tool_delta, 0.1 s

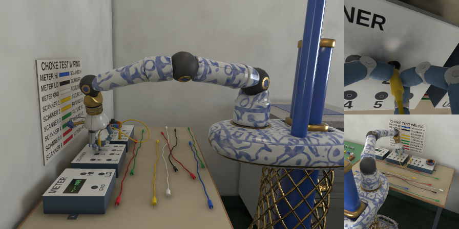R -270 342 965, 3 96 26, 14 -26 95, 6, tips 0 -19 133, 5 3 131, -6 4 131. Base. Camera 1210, 1 21 98, 100 -3 0

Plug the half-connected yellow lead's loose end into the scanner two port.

R500498505500500500494t500510494i489494491m511493492 B500500500
